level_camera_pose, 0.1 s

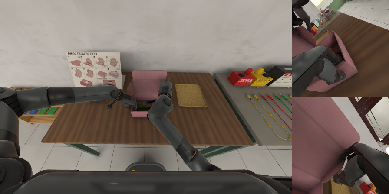R 115 463 433, 22 81 54, 14 -58 80, 20, tips 17 21 124, 26 71 125, 6 44 75, -13 40 67. L -93 593 367, 4 100 2, -100 4 -5, 0, tips 16 -36 124, 24 -56 123, 6 -45 61, -13 -42 57. Base. Head 0 52. Camera 1427, 0 78 62, 100 0 0
R529616358522581554514442580020t500500500i500500500m500500500r500500500 L477648342504600502400504495000t500500500i500500500m500500500r500500500 B500500500 E500500

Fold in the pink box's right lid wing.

R527616360530581550528443577020t501500501 L477652341503600500400503495000t503484495i499509497m500501503r500501500
